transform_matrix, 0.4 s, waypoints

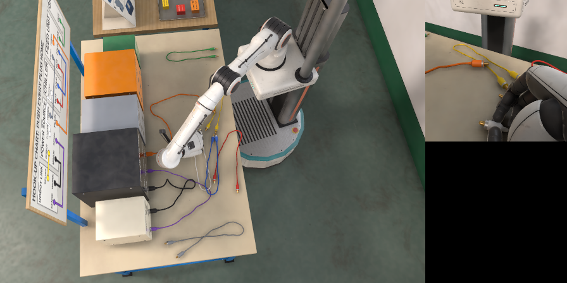R 562 213 3, 1 -52 -85, -100 -2 0, 0, tips 24 51 154, 27 80 156, 9 61 101, -14 57 90, -30 56 81. Base. Camera 722 908 1683, -15 -35 -93, -94 33 3
matrix: 0.017 -1.000 0.006 0.562 -0.851 -0.018 -0.524 0.213 0.524 0.004 -0.851 0.003; gripper: 0.000; thumb: 0.024 0.051 0.154; index: 0.027 0.080 0.156; middle: 0.009 0.061 0.101; ring: -0.014 0.057 0.090; little: -0.030 0.056 0.081
base: 0.000 0.000 0.000

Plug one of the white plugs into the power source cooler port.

matrix: 0.017 -1.000 0.007 0.562 -0.851 -0.018 -0.524 0.212 0.524 0.003 -0.851 0.025; thumb: 0.025 0.058 0.151; index: 0.027 0.073 0.153; middle: 0.009 0.061 0.093; ring: -0.014 0.058 0.084; little: -0.030 0.058 0.076
base: 0.000 -0.001 0.000
